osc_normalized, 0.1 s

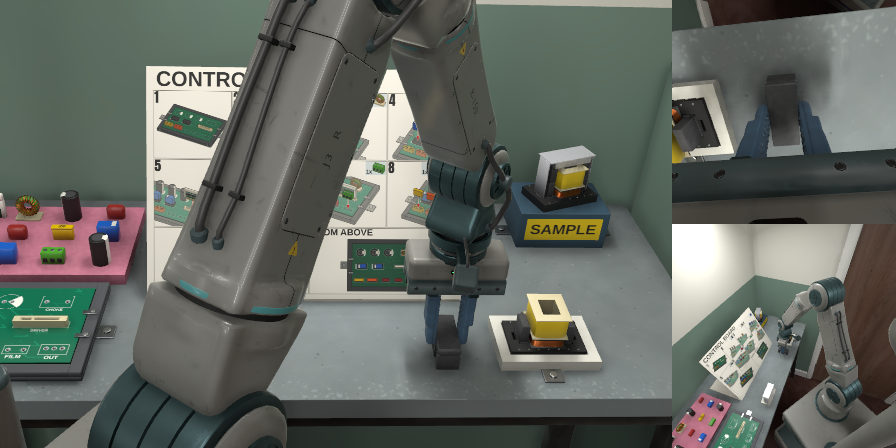R 480 -23 33, 1 0 -100, -56 83 0, 27. Camera -239 -298 672, 72 44 -54, 54 -84 3

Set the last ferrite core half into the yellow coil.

[0.000, 0.000, 0.025, 0.000, 0.001, -0.028, 0.70]
